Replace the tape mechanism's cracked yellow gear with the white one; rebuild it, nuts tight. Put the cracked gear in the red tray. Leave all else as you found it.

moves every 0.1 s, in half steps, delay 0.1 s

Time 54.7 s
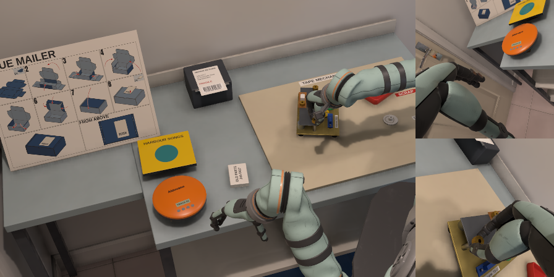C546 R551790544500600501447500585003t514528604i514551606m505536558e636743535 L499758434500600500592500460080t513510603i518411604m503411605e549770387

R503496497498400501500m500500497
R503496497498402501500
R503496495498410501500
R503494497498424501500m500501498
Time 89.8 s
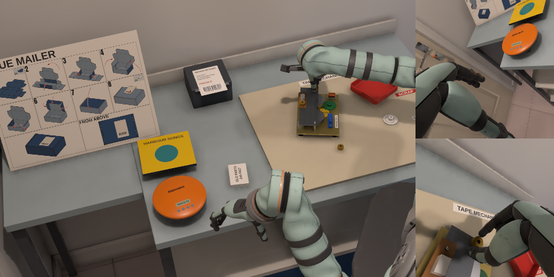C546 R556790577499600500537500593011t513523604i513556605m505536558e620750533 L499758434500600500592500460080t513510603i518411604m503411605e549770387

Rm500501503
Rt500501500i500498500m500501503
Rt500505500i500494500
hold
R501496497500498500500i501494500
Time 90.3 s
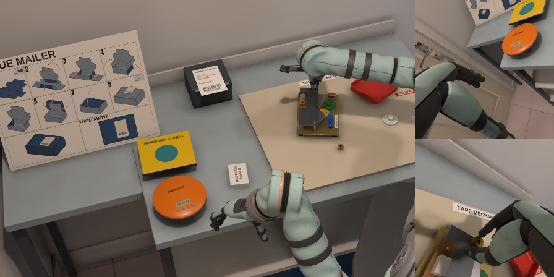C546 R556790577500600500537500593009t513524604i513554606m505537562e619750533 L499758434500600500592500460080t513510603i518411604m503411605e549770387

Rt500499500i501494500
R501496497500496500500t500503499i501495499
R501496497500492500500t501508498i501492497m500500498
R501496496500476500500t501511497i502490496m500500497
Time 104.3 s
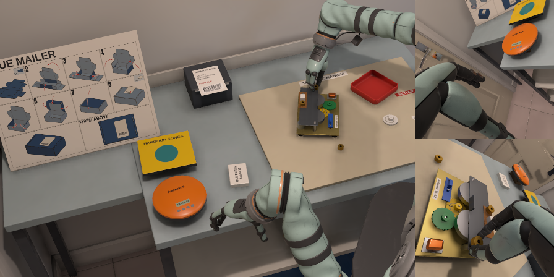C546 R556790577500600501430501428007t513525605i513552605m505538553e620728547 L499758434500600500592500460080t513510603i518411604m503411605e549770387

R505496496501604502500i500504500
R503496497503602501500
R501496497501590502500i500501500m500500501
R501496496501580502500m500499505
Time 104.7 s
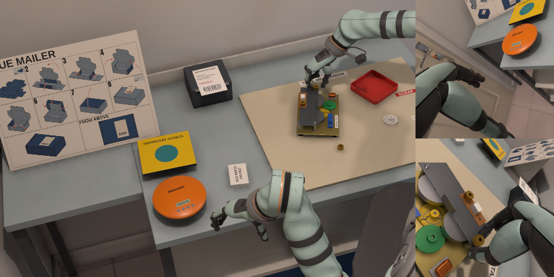C546 R557790578502600501400502495013t513522605i513556605m505538553e638722546 L499758434500600500592500460080t513510603i518411604m503411605e549770387

R499498492499578503500t500501500e517500494
R497498492499584503500m500500505e521564474
R500496500503592501500m500500502e506586468
R503494501504602501500m500500502
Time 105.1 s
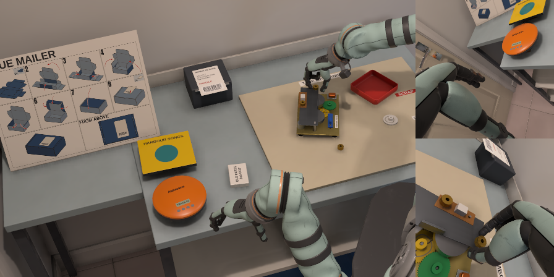C546 R556790576501600499416501554012t513522605i513557605m505537557e642722544 L499759434500600500592500460080t513510603i518411604m503411605e549770387

R500494500503606501500m500500502
R498496501503606501500
R498496501502602499500m500500502
R500496500501586497500m500500502
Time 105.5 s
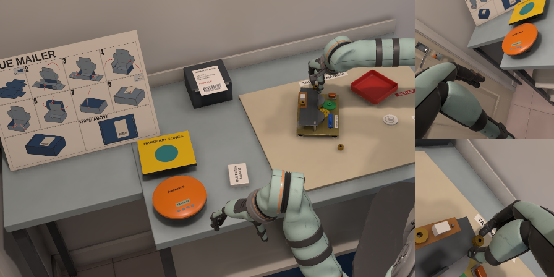C546 R556790577499600500478500597012t513522605i513557605m505537560e635739538 L499758434500600500592500460080t513510603i518411604m503411605e549770387

R501498497501568497500
R503498497499550498500
R503498497499532498500m500500501
hold
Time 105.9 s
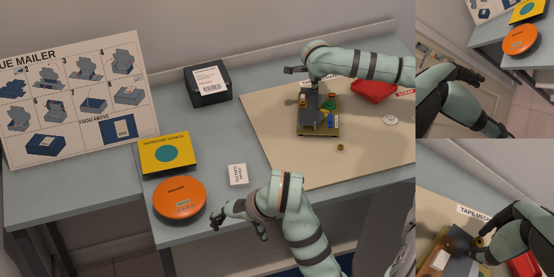C546 R556790578499600500531500595012t513522605i513557605m505537561e621750532 L499758434500600500592500460080t513510603i518411604m503411605e549770387

R501496497
hold
hold
Rt500506500i500496500
Rt500507500i500495500
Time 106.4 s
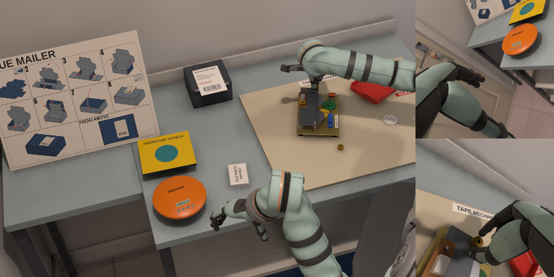C546 R556790577500600500536500593012t513522605i513557605m505537562e619751531 L499758434500600500592500460080t513510603i518411604m503411605e549770387

Ri500495500
R501496497500498500500t500502499i500494500
R501496497500494500500t500503499i500498500
R501498497500490500500t501507498i501495498e512488511
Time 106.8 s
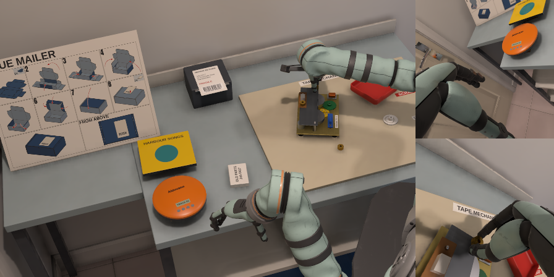C546 R556790577500600500535500594005t513526605i513552606m505537562e619751532 L499758434500600500592500460080t513510603i518411604m503411605e549770387

R501498497500474500500t501512497i502491497m500500497
R501496497500452500500i502490497
R501496497500428500500t500512497i501490497
R501496497500410500500t500513496i501489496m500500497
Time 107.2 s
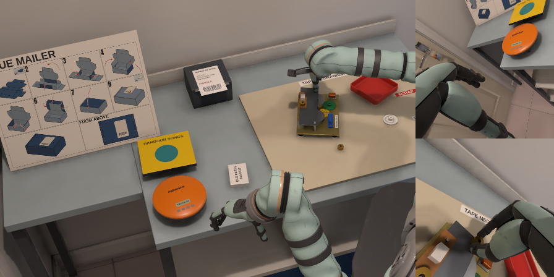C546 R556790577500600500509500600003t513528605i514551606m505537560e625747535 L499758434500600500592500460080t513510603i518411604m503411605e549770387

R503496497500402500500
R503496497500400500500t500512496m500500497
R501496496498400501500
R501496496498400501500
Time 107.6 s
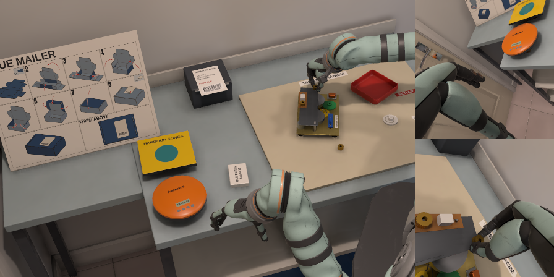C546 R556790577501600501440500580002t514529605i513552605m506537557e640732540 L499758434500600500592500460080t513510603i518411604m503411605e549770387

R501496497498408501500t499510496m500500498e499420528
R504496499499418503500
R503494503500418500500
R501494504500410500500t500509497m500500498
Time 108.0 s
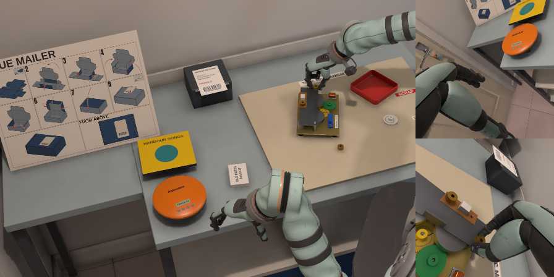C546 R556790577501600500403501525002t513530604i513553605m506537555e641717546 L499758434500600500592500460080t513510603i518411604m503411605e549770387

R500494500499402503500
R499494498499400503500
R499494496500408500500
R496494495500420500500
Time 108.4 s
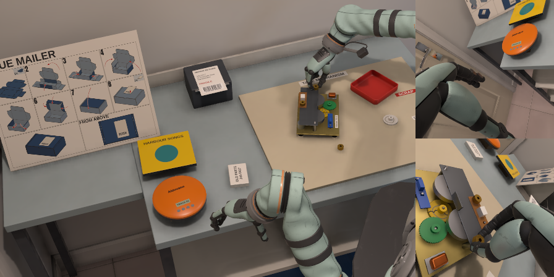C546 R556790578500600501411500455002t514530604i513552605m506537553e632726546 L499758434500600500592500460080t513510603i518411604m503411605e549770387

R498494494500438500500
R498494494499458498500
R501494496499476498500
R501494496500490500500
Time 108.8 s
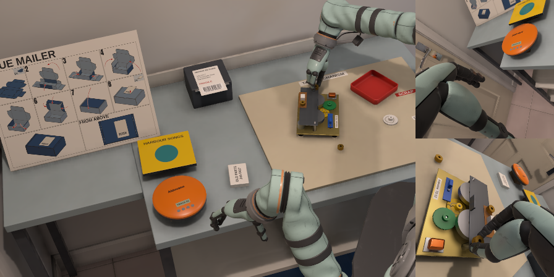C546 R556790577500600500436500423003t514529604i513551605m506537553e618728547 L499758434500600500592500460080t513510603i518411604m503411605e549770387

hold
hold
R499494496500504500500t499505498i501494498
R499496496500510500500t500501500i500500501
R501496496500526500500t500499500i500501500
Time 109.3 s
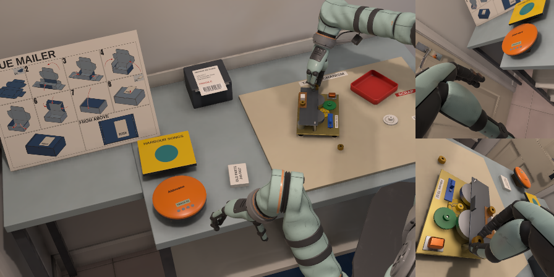C546 R556790577500600500437500422003t514528604i513551605m506537553e617728547 L499758434500600500592500460080t513510603i518411604m503411605e549770387

R501494497500546500500t500499500i500502500
R504496499500572500500t500499499i500503499
R504496499500590500500t500498500i500503500
R503496497501598502500t501497500i500503500
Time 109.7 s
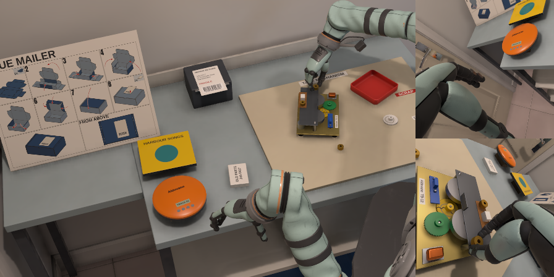C546 R556790577501600500414501449007t513526605i513553605m506537553e627727546 L499758434500600500592500460080t513510603i518411604m503411605e549770387

R503496497503598501500t500497500m500500501
R503496497503590501500m500499505
R500498494501580502500t499499500m500500505e515462506
R497498492499578503500m500500505e516518490
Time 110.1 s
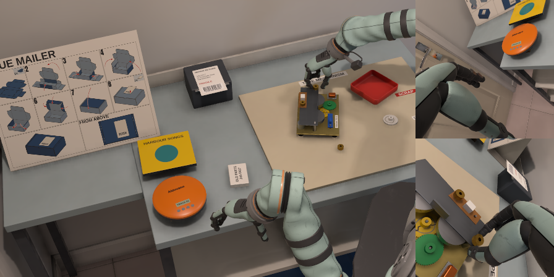C546 R557790577501600501402501518011t514523604i513556605m506537554e640717546 L499758434500600500592500460080t513510603i518411604m503411605e549770387

R499496496499586503500m500500504e514558478
R503494501501596502500
R501494502503600501500
R500496500504600501500m500500502
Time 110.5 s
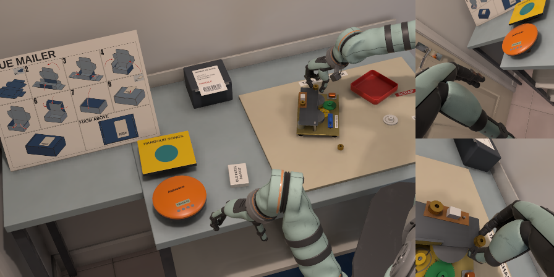C546 R556790577500600499432501573011t513522605i513556605m506536560e642725543 L499758434500600500592500460080t513510603i518411604m503411605e549770387

R498496501502600499500
R498496501502596499500
R499498498501582497500
R501498497501564497500
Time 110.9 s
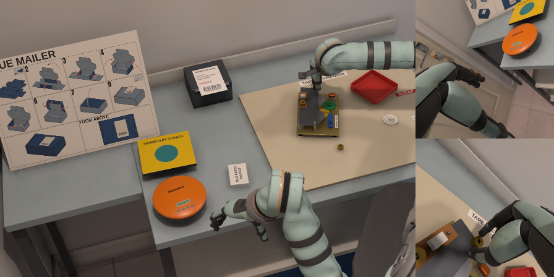C546 R556790577499600500500500600011t513522605i513556605m506536562e630741538 L499758434500600500592500460080t513510603i518411604m503411605e549770387

R503498497499544498500
R503496497499528498500
R501496497
hold
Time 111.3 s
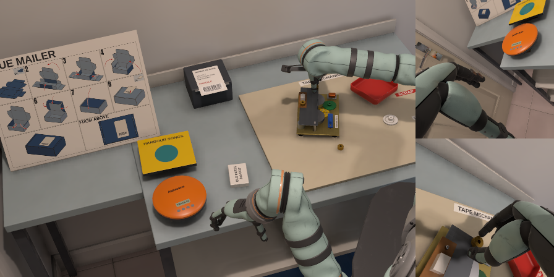C546 R556789577499600500535500594011t513522605i513556605m506536562e620749534 L499758434500600500592500460080t513510603i518411604m503411605e549770387

hold
Rt500502500i500499500
Rt500505500i500495500
R501496497500498500500t500505500
Rt500505500i500495500
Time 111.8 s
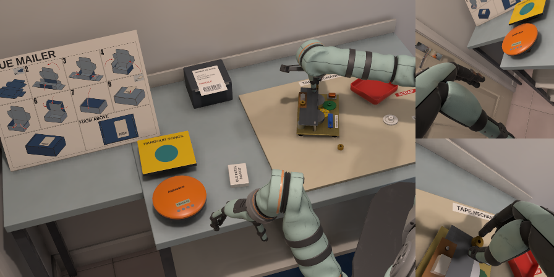C546 R556790577500600501536499593009t513524605i513555605m506536562e619749534 L499758434500600500592500460080t513510603i518411604m503411605e549770387

R501496497500496500500t500501500i501495500
R501496497500490500500t500503499i500497499
R501496497500472500500t500507498i501493498m500500498
R501498496500450500500t501512496i502490496m500500497e551460525
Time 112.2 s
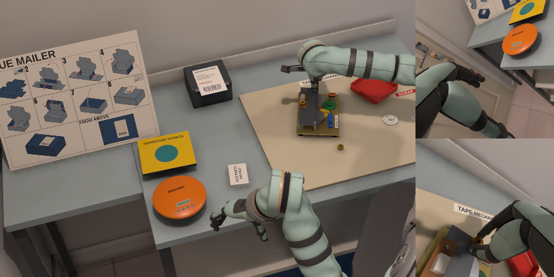C546 R556790577500600500532500595005t513526605i513552606m506536562e621748534 L499758434500600500592500460080t513510603i518411604m503411605e549770387

R503496495500424500500i502490496
R503496495500404500500i501489497m500500497
R503496497500394500500t500510497i501489496m500500497
R503496495498392501500t499509497
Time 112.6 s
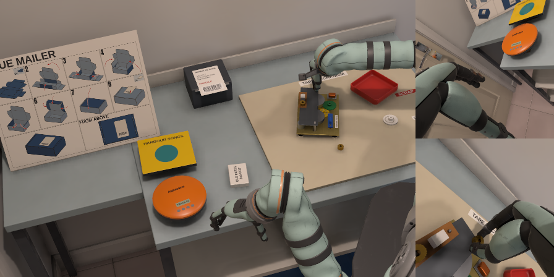C546 R556790577501600501479499598003t514529604i513551605m506536559e634737540 L499758434500600500592500460080t513510603i518411604m503411605e549770387

R503496495498392501500i502488496m500500497
R503496495498394501500e506406530
R503494497498406501500
R503492503501422502500t500507498m500500498
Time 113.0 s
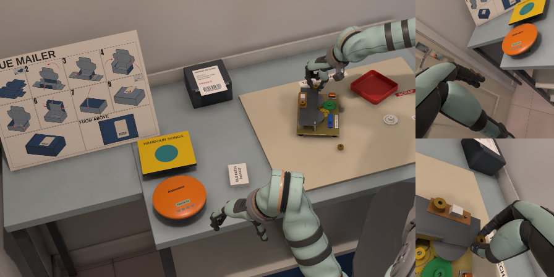C546 R556790576501600500415501552002t513530603i513552605m506536555e641718545 L499758434500600500592500460080t513510603i518411604m503411605e549770387

R502492506501426502500e487524498
R501494502500412500500e476562491
R499494498498402501500m500501499
R499494496498410501500
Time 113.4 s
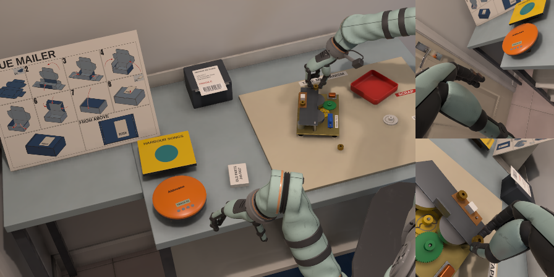C546 R556790577501600501400501493002t514529604i513552605m506536554e637720546 L499758434500600500592500460080t513510603i518411604m503411605e549770387

R499492496498426501500
R499492496500448500500
R499492496500466500500
R499492496500482500500
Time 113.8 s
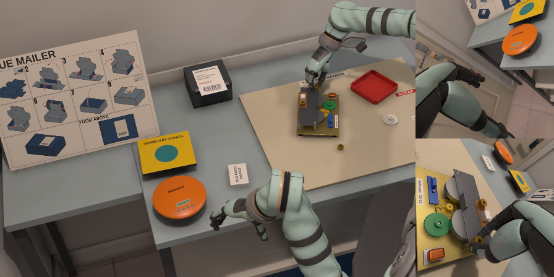C546 R556790577500600501419500442003t514529604i513551605m506537553e626727547 L499758435500600500592500460080t513510603i518411604m503411605e549770387

hold
hold
R501494496500504500500t499507498i501492498
R501494496500510500500t500502499i501498499
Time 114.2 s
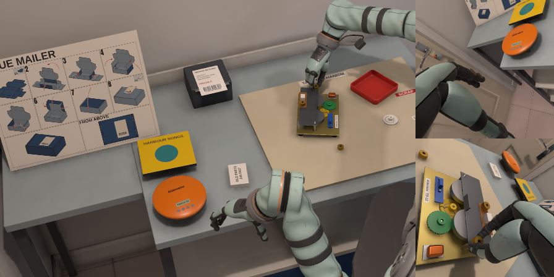C546 R556790577500600501424500435003t514528604i513550605m506537553e623727547 L499758434500600500592500460080t513510603i518411604m503411605e549770387

R501496497500528500500t500499500i500501500
R502496499500550500500t500499500i500502500
R504496499500576500500t500499500i499502500
R504496499503594501500t500498500i499503500
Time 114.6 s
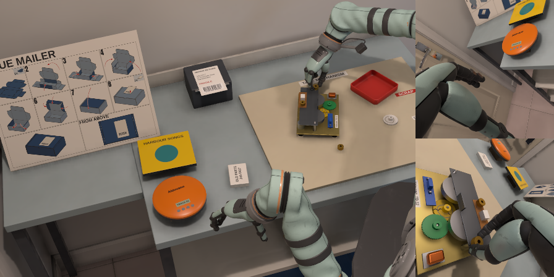C546 R556790577501600500411501454006t514526604i513552605m506537553e629726546 L499758434500600500592500460080t513510603i518411604m503411605e549770387

R503498497503592501500t500497500i500503500e544438506
R503498495501580502500
R502498493499574503500m500500501e515470501
R497496492499576503500m500499504e519528487
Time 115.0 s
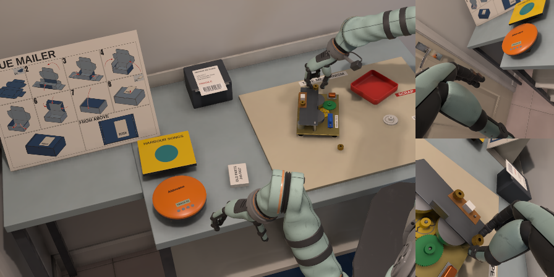C546 R557790577501600501402501518010t514523604i513555605m506537553e639714547 L499758434500600500592500460080t513510603i518411604m503411605e549770387

R499496496501580502500m500499506e518566477
R503496501503590501500t500499500m499499506
R501494502503600501500t499499500m499500502
R498494501503606501500m500500502
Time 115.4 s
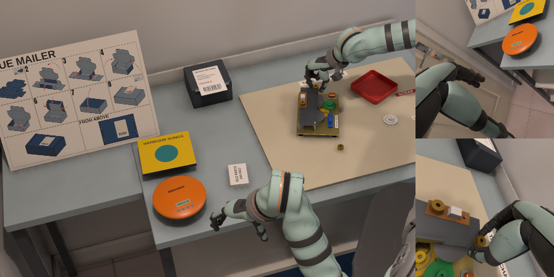C546 R556790577501600500430501571011t514523604i513556606m506536558e642724543 L499758434500600500592500460080t513510603i518411604m503411605e549770387

R498496501502608499500m500500502
R500496500502600499500
R501496497502584499500m500500502
R501498497499564498500
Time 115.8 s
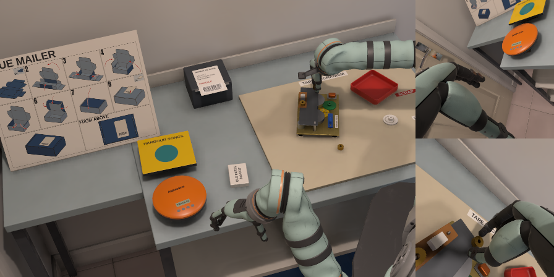C546 R556789577499600500500500600011t513522604i513556606m505536561e630741539 L499758434500600500592500460080t513510603i518411604m503411605e549770387

R501498497499544498500m500501501
R501498497501526497500
hold
R501496497499502498500
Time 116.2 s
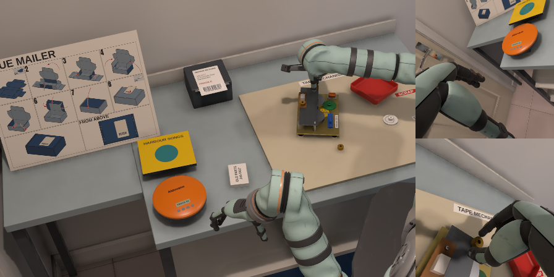C546 R556790578499600501536500593012t513522604i513556606m505537562e620748535 L499758434500600500592500460080t513510603i518411604m503411605e549770387

hold
hold
Rt500505500i500494500
hold
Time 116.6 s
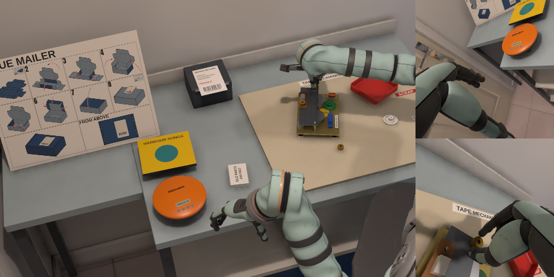C546 R556790578500600500536500593012t513522604i513556606m505537562e619748534 L499758434500600500592500460080t513510603i518411604m503411605e549770387

Rt500505500i500494500
R501496497500496500500t500504500i501494500
R501496497500494500500t500503499i500495498
R501498497500490500500t500507498i501492497m500500498
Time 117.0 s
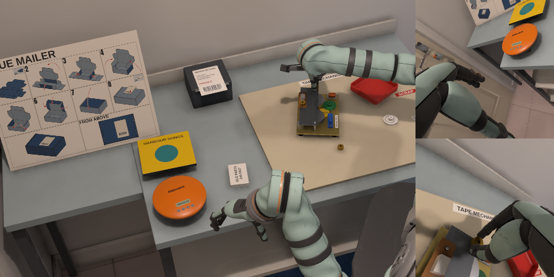C546 R556789578500600500535500594005t513526605i513551606m505537562e620748535 L499758434500600500592500460080t513510603i518411604m503411605e549770387

R501498496500472500500t501511496i502488495m500500497
R501496496500450500500i502489496
R503496495501424502500i502488496m500500497e568440528
R503496495500402500500
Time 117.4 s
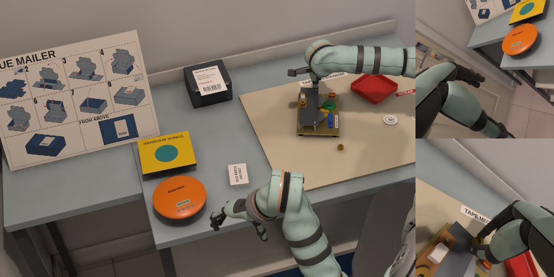C546 R556790577500600500507500600003t513528604i513550605m505537559e626744537 L499758434500600500592500460080t513510603i518411604m503411605e549770387

R503494495500392500500m500500497
R503496495498392501500
R503496495498392501500
R502496493498392501500t499508498m500500498
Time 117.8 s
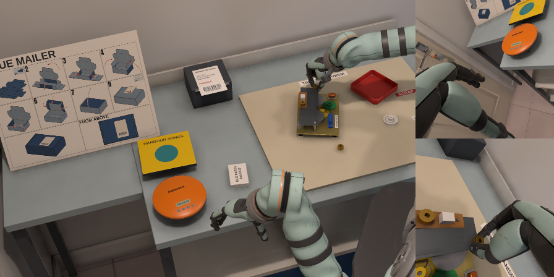C546 R556790577501600500433500574003t514529604i513551606m505537556e640727543 L499758434500600500592500460080t513510603i518411604m503411605e549770386

R503494497498406501500
R503492503501422502500
R501492504500428500500t502508498m500500498
R500494500498428501500
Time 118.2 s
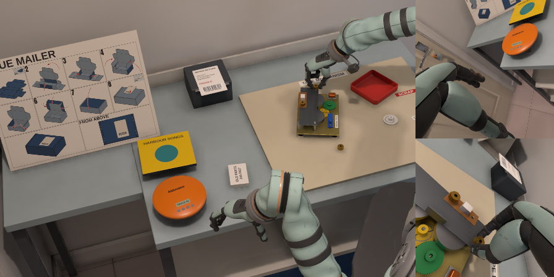C546 R556790577501600501401501516003t512528604i513551606m506537555e639714547 L499758434500600500592500460080t513510603i518411604m503411605e549770386

R499494498499432503500
R499496498499448503500
R499496496498466501500
R499496496499484498500
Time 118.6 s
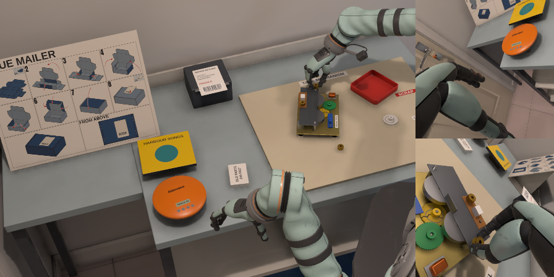C546 R556789577499600501404499472004t513528604i513550606m506537553e635723546 L499758434500600500592500460080t513510603i518411604m503411605e549770387

hold
R501494496500500500500
hold
hold
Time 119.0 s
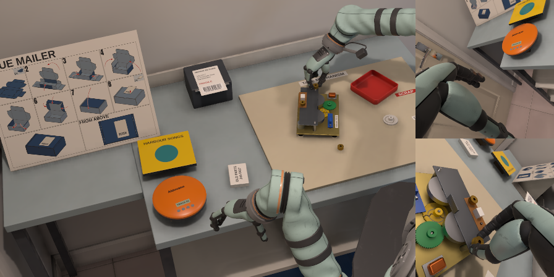C546 R556789577500600501405500468004t513527604i513550605m506537553e633724546 L499758434500600500592500460080t513510603i518411604m503411605e549770387

R501490497500502500500
R499484498500506500500
R497482499500514500500
R493482498500520500500
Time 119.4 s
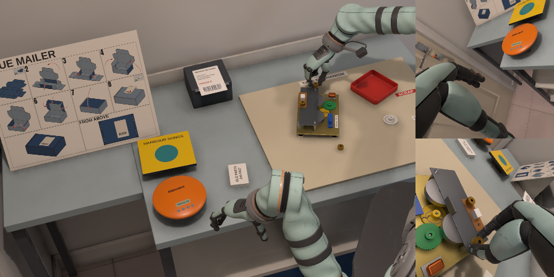C546 R555787577500600500404500471004t513527604i513550605m506537553e634722546 L499758434500600500592500460080t513510603i518411604m503411605e549770387

R484484497500528500500
R478486497500534500500
R476490497500536500500
R474492498501536502500
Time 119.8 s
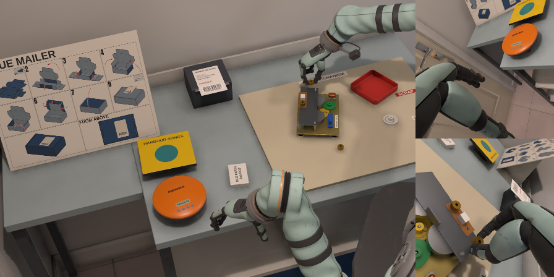C546 R552785577501600500400501493004t513527604i513550605m506537553e635719547 L499758434500600500592500460080t513510603i518411604m503411605e549770386

R473492496501536502500
R476494497500536500500
R474496498500538500500
R474496498501538502500
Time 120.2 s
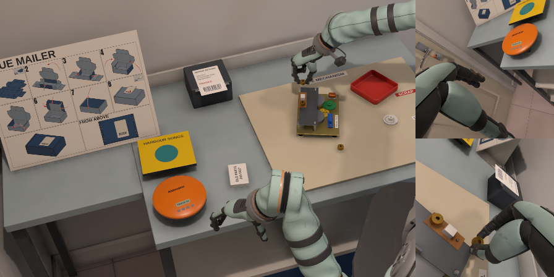C546 R546785577500600500402500521004t513527604i513550605m506537553e633715549 L499758434500600500592500460080t513510603i518411604m503411605e549770387

R474498498501538502500
R476502497500538500500
R476506497500536500500
R478508497500536500500
